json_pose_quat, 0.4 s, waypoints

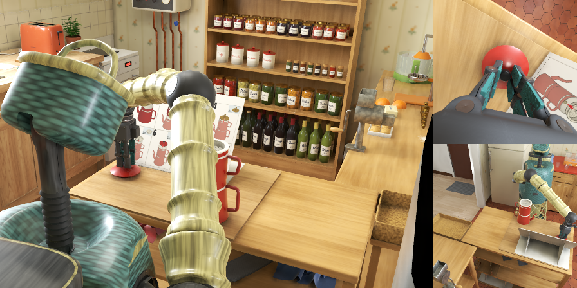R 821 242 54, 0 0 -100, 100 0 0, 22. Base. Camera -508 -386 731, 90 21 -39, 24 -97 4
{"arm": {"position": [0.821, 0.242, 0.054], "rotation": [0.000, 0.708, 0.706, -0.001], "gripper": 0.022}, "base": [0.000, 0.000, 0.000]}

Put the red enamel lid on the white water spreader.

{"arm": {"position": [0.821, 0.242, 0.063], "rotation": [0.002, 0.710, 0.704, -0.002], "gripper": 0.012}}
